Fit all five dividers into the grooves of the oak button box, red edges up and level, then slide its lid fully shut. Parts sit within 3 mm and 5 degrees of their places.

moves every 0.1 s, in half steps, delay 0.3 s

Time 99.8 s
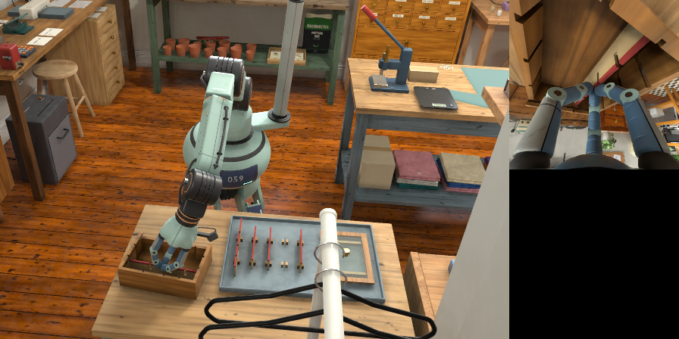C534 R447732483458590489481479404003t500489646i506506645m492505646e483641569

R551460531481540483500m495502501
R563478540474550476500t500499500i504501501
R567494539474552474500
R565500540475556472500
R563502538477556469500
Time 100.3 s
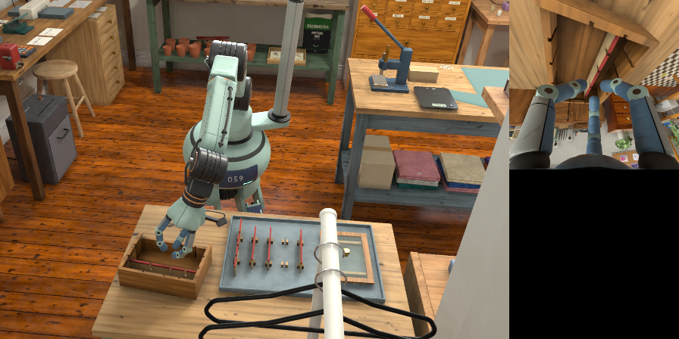C534 R455721487464592486460472413024t500479646i517510646m483510646e485633575

R563504538481556468500
R563504538482556468500
R563504538484558467500
R565506540487556468500
R565512538489552470500
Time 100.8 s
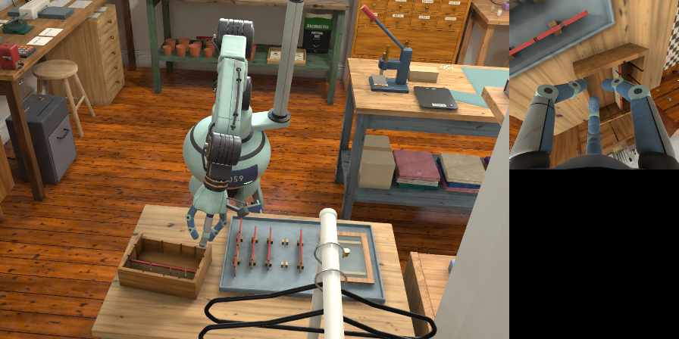C534 R474722497481596479416473453026t500479646i518511646m482510647e489621586

R560518535492548471500
R545524527494534479500
R526528518497518488500
R512520507498508494500
hold
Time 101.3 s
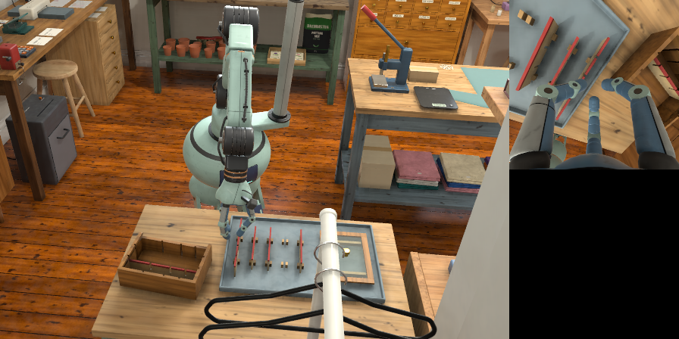C534 R491725507496596473400496502026t500479646i518511646m482510647e493615594

hold
hold
R501516502502498499500t500505500i496497500m504498500
R501530504
R501530502m504497500
R502522501t500505500i496498500m505497500
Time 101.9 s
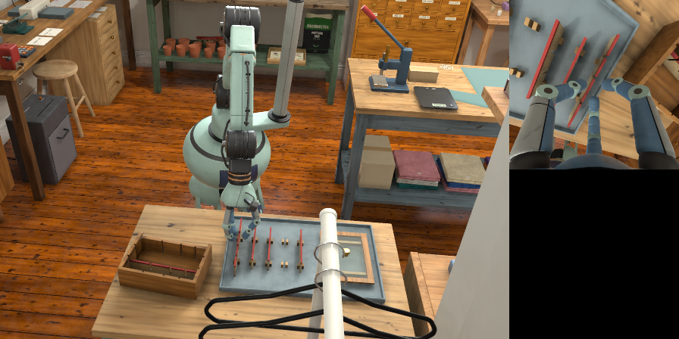C534 R494728508498596472400500507026t500479646i518511646m482510647e493615594

R500514500i496498500
R500506500t500504500i496498500m505497500
R500502500t500505500i495498500m505497500
Ri495497500m505497500
Rt500499500i495497500m506497499
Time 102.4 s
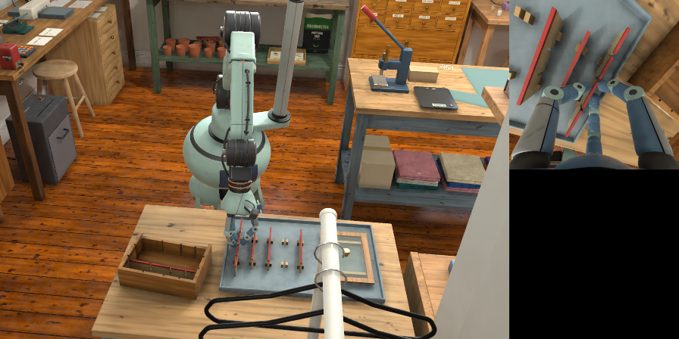C534 R494735509498596473400500507012t500486646i513507647m488507647e494617591

Rt500506497i494495496m508495495
Rt500518489i481488485m520487484
Rt500529481i471482473m530481472
R500496500t500531478i467481468m531480468
R500484500i468481468m532480467
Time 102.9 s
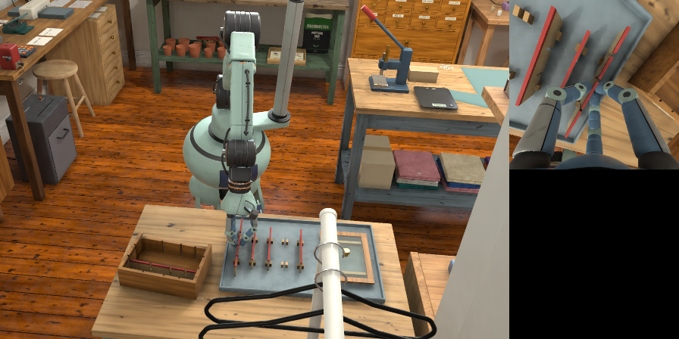C534 R494735509498596473400500507003t500488647i508505647m494505647e494617591

R500468500t500529479
R500444500500496500500t500528480
R495426497500490500500
R468430488500466500500
R440450478501442498500
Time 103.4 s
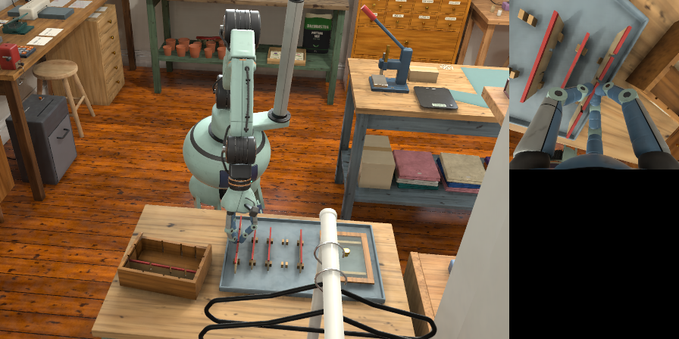C534 R494732509498596473400500507000t500491646i506505645m496505645e493616593

R425472469501430496500
R422492468501428498500
R423500470501428498500
R425500469501426498500
R425500469502428499500
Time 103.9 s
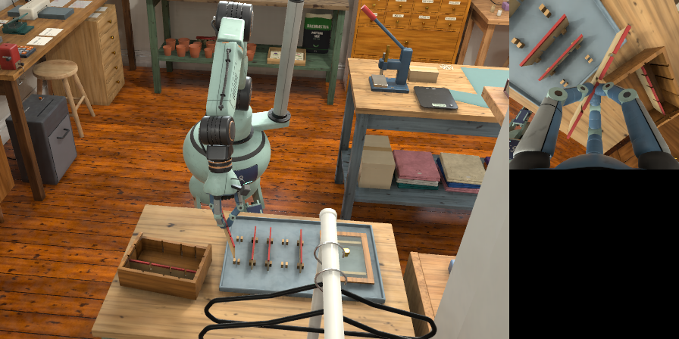C534 R483717505510596474405501469000t500491646i506504645m496505645e487613596

R425502469502430499500
R425504469502434499500
R427506471500440500500
R439510476500454500500
R458514483500472500500
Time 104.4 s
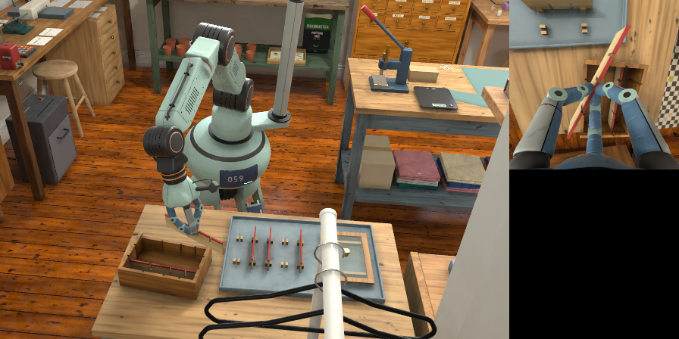C534 R462716497524596489446504416000t500491646i506504645m496505645e473626582

R481510491500488500500
hold
hold
R501500502
hold
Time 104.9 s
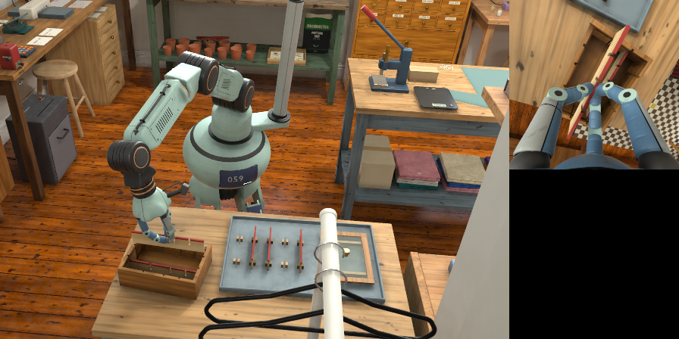C534 R449719492527596499479505402000t500491646i506504645m496505645e464642572

hold
R500508500494502502500
R501516502493506504500
R499514504495506504500
R501508502
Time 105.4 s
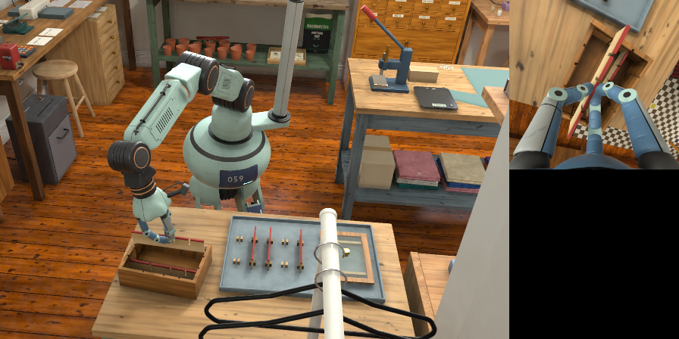C534 R449719492527596499479505402000t500491646i506504645m496505645e464641572

R500506500
R499504498
R500504500
R501502502
R501504502
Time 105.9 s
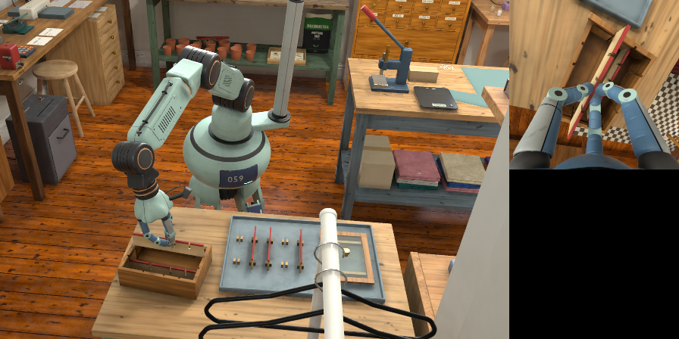C534 R449722493525597494476500403000t500491646i506504645m496505645e465638574

R500506500
hold
Ri469481469
hold
hold
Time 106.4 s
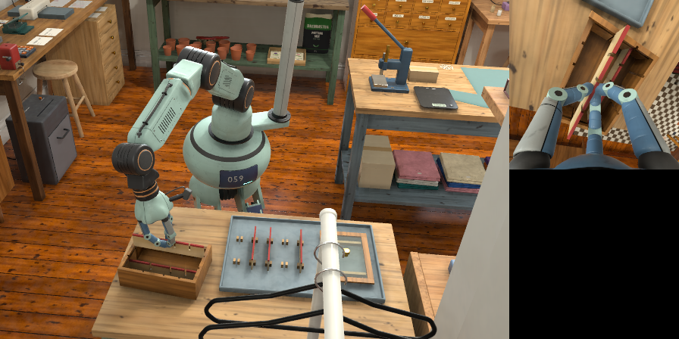C534 R449723493525597494476500403000t500491646i506504645m496505645e465638574

R500510500499500498500
R500520500
R500526500
R500530500
R500532500
R500534500
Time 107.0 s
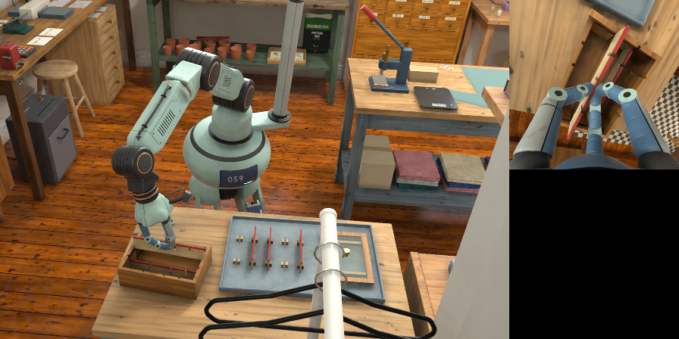C534 R449725493526597494476500403000t500491646i506504645m496505645e465639573

R500528500
R500522500
R500514500
R500508500
R500504500
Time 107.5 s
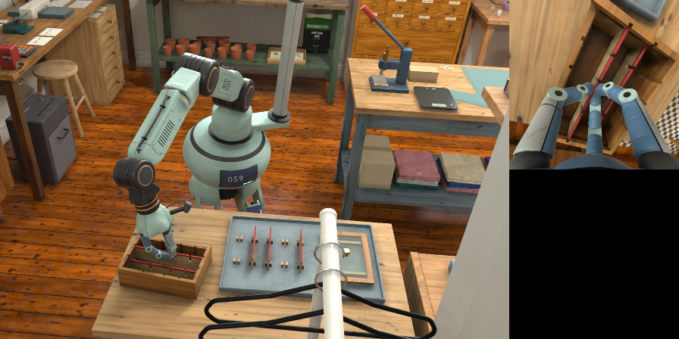C534 R449734493526596494476500403000t500491646i506504645m496505645e464642572

hold
hold
R500498500t500515491i482489487m518488486
R500496500t500499500i499500500m501500500
R500492500t500498500i502501500m498501500
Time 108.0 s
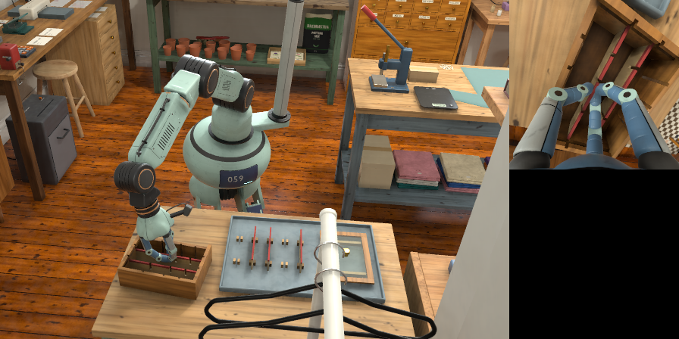C534 R449736493526597494476500403000t500491646i506504645m496505645e464643571

R500482500t500497500i503502500m497502500
R500464500t500491500i509505500m490505500
R504448501502504499500t500489499i509504500m489505500
R534442509505526503500t500492500i508504501
R570448520509550508500t500498501m494502501
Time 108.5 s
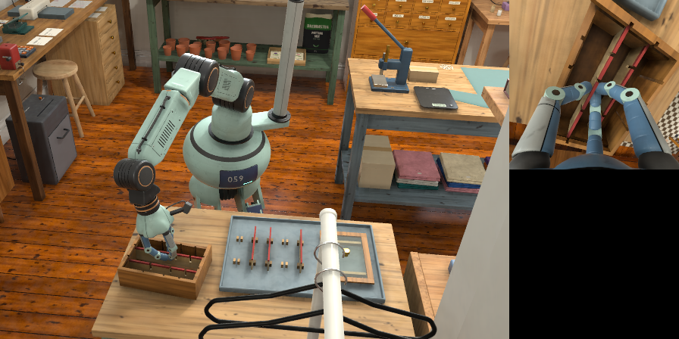C534 R449733493526597494476500403006t500487646i509506646m493507646e464642572

R593468528511564509500m497500501
R602490529510572507500
R601502527509574508500i501500500
R601502527506574507500
R601502527504574505500
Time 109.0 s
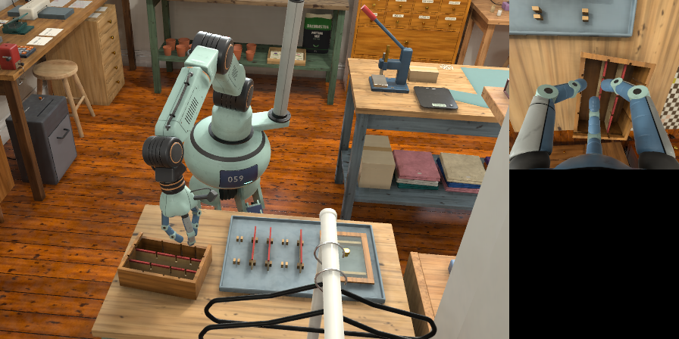C534 R464721497518598491440504420026t500479647i517511646m482511647e474629579

R602504529502574506500
R602508529499570504500
R594516525499560502500
R566526519499540502500
R538530510498524501500
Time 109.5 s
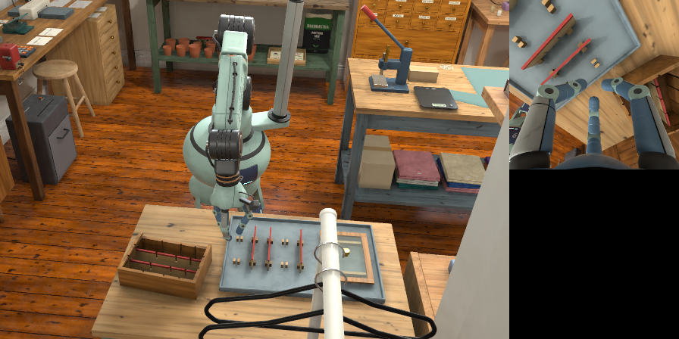C534 R493722504504599487403501478026t500479647i518511646m482510647e490619588

R516520506
hold
hold
R500500500
R499504498500502500500t500506500i496498500m505497500
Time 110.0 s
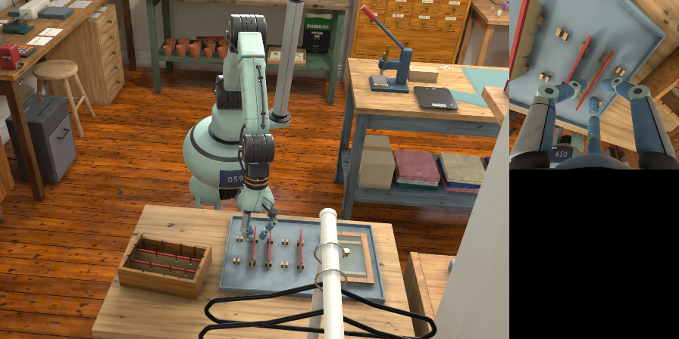C534 R505728507499599485400500505026t500479647i518511646m482510647e497619590

R497516497
R496528495502504499500t500506500i496498500m505497500
R497530497t500506500i496497500m505497500
R499522498t500506500i496497500m505497500
R500514500t500506499i496497500m505497499
Rt500502499i496498500m505497499
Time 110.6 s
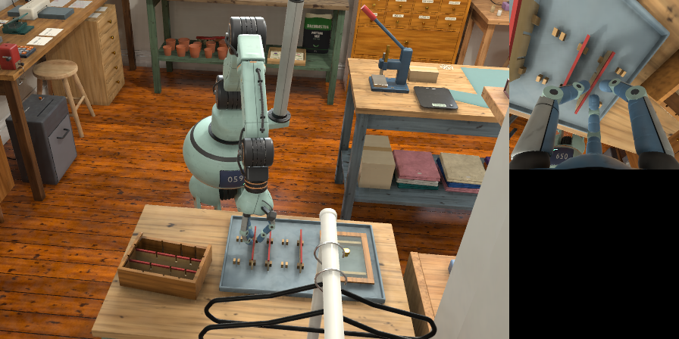C534 R505731507499599485400500506016t500485647i515509647m486508647e497620588

R500504500i500500499m505497499
R500502500t500506497i495496497m505496497
Rt500514493i486491491m514491490
Rt500521488i478487484m521486482
Rt500521487i479487484m521485483
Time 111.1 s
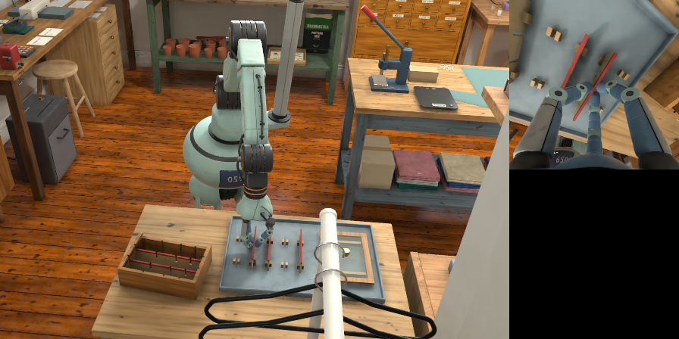C534 R505734507499599486400500507006t500489647i510507647m492506647e497622586

Ri481487485m519486484
R500498500i480487485
R500484500
R500466500
R498440501
R491422498500502500500m520486484
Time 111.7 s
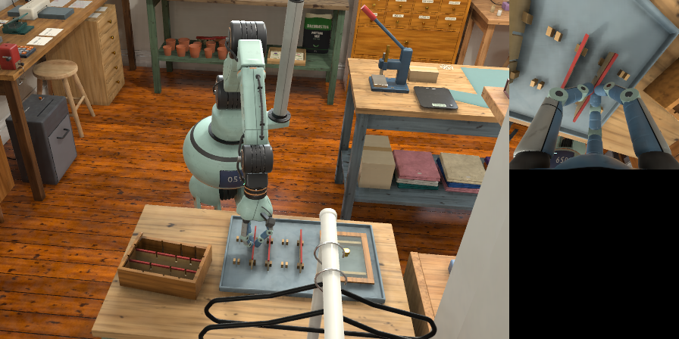C534 R505735507499599486400500507000t500491646i506505644m495505645e497622586

R457428489498504501500
R419448477498506499500
R394474470498506499500
R385494470496506499500
R381500469496508499500
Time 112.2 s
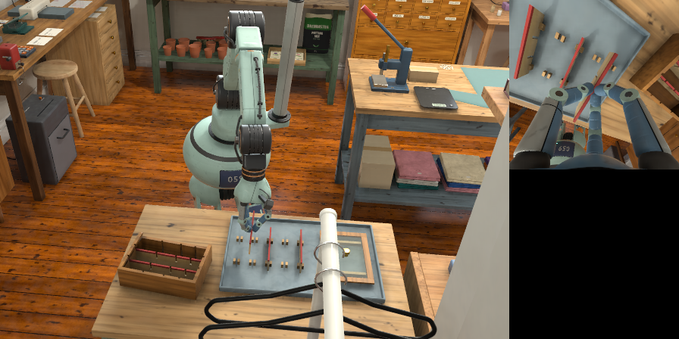C534 R501719506499599485400500508000t500491646i506505644m495505645e495617592

R381500469496508499500
R383502469494508500500
R383502469494508500500
R390502473496506499500
R399502475496506501500
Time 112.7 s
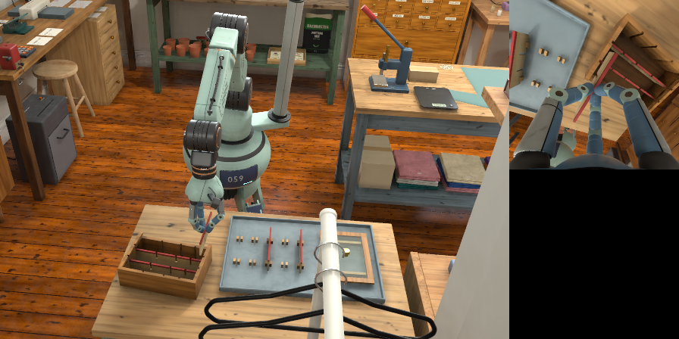C534 R470715498500598481401502515000t500491646i506505644m495505645e484619588

R426508480496504501500
R453514488498502501500
R477510494
R493504498
hold
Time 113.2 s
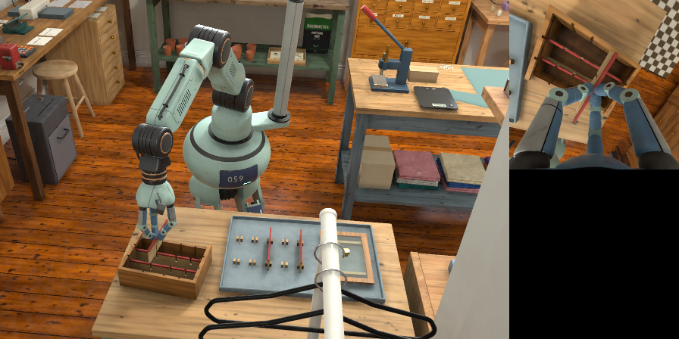C534 R442716491499597478402504520000t500491646i506505644m495505645e471627582

hold
hold
R502512499498502501500
R502524499496502501500
R502524501
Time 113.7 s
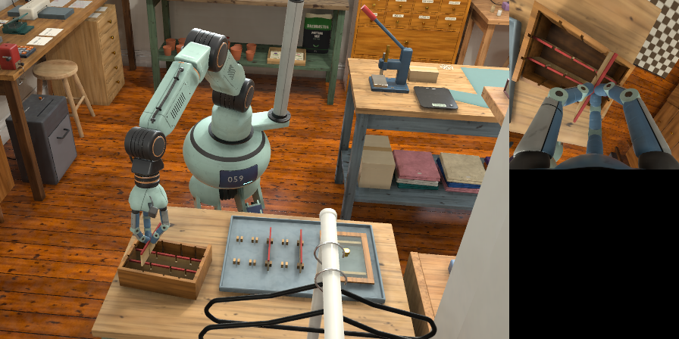C534 R439718490499597477402504520000t500491646i506505644m495505645e470628581

R501516502
R498510501
hold
R502502499
R504502499
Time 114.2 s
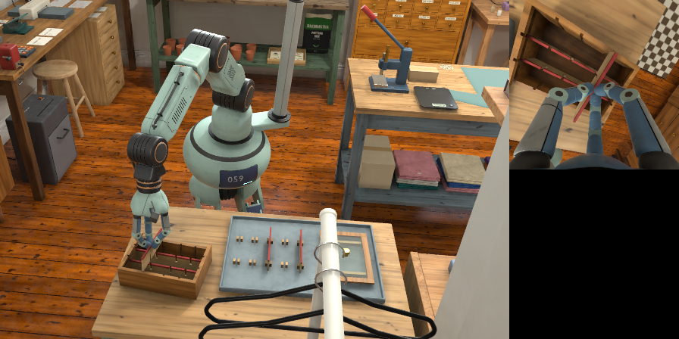C534 R439722490498597476402504521000t500491646i506505644m495505645e470629581

R502504499
R498506501
hold
R500502500
hold
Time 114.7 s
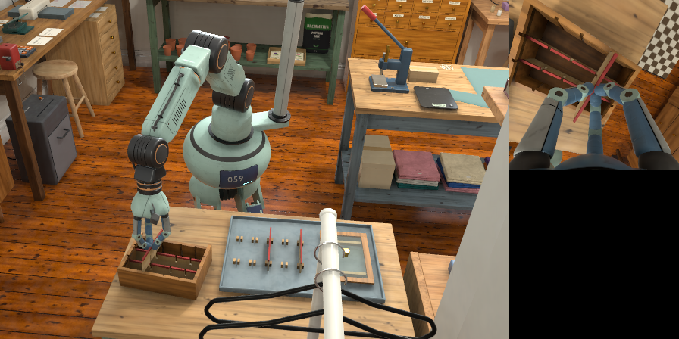C534 R439723490498597476402504521000t500491646i506505644m495506645e470629580

hold
R500492500
R500486500
R500490500503502497500
R498496499507504496500
R498500499
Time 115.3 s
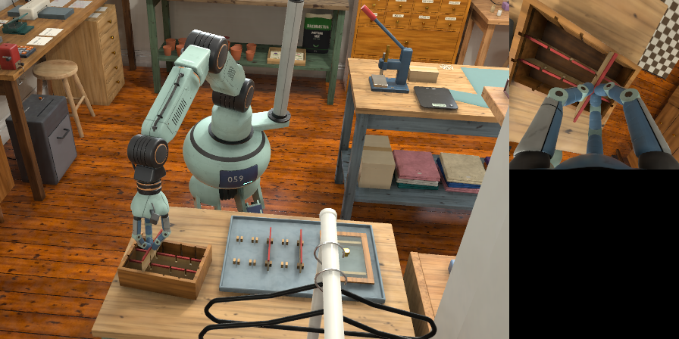C534 R439723490498597476402504521000t500491646i506505644m495506645e470629580

R500500500502500499500
hold
R500500500
hold
R500500500496498501500
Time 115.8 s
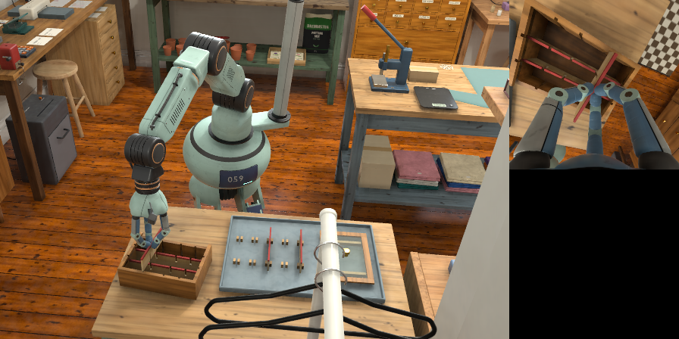C534 R439722490500598479403505523000t500491646i506505644m495506645e469630579

R501502502494498502500
R501502502
R500504500498500501500
R501504498
R502504499
hold
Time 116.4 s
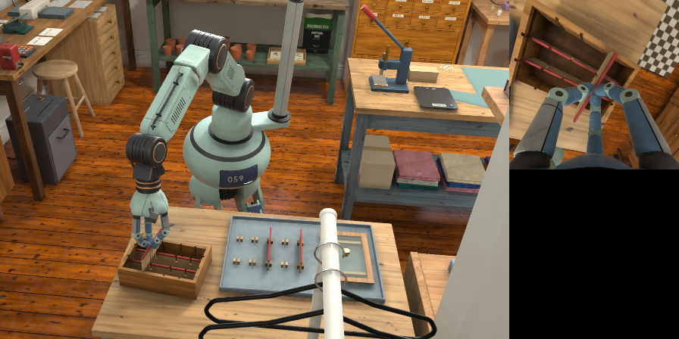C534 R439722491499597477403505522000t500491646i506505644m495506645e469629580

R496502501
R498504501
R500506500
R502504499
hold
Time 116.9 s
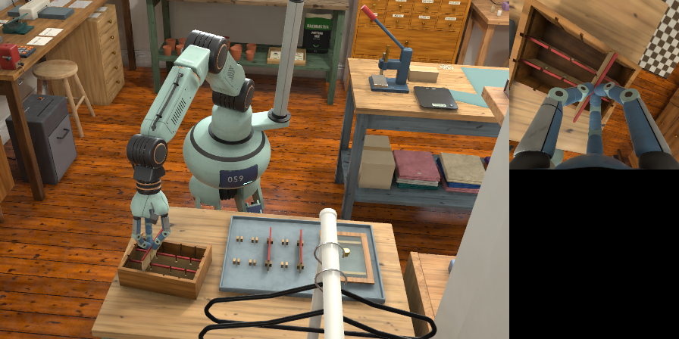C534 R439723490499597476403504522000t500491646i506505644m495506645e469629580

hold
hold
R499502498502500499500
R499506496506500500500
R499510496510500499500
R498510494510500497500
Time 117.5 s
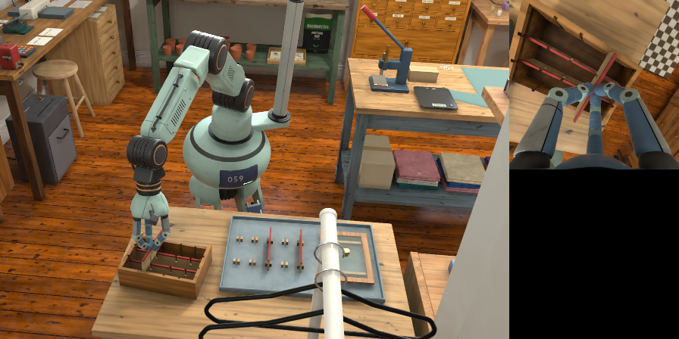C534 R439724490499597476403504522000t500491646i506505644m495506645e469629580

R498512494510500497500
R499512498
R500512500
R500510500
R500510500502500499500
